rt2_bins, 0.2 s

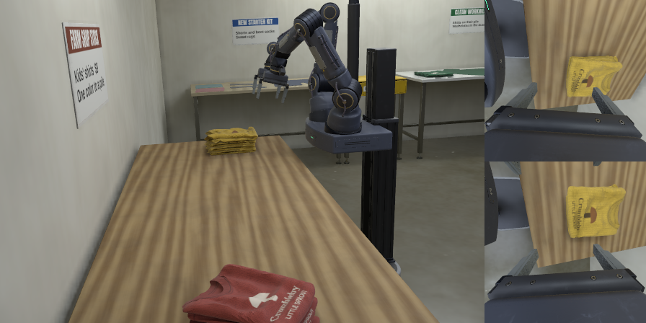R 343 -234 256, 25 11 -96, 97 1 25, 110. L 341 -88 256, 25 -10 -96, 97 1 25, 110. Base. Camera 690 2138 588, -9 -96 -27, -99 10 -5

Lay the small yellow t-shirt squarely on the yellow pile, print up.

0 127 128 128 129 130 128 0 127 128 128 128 129 128 0 128 128 128
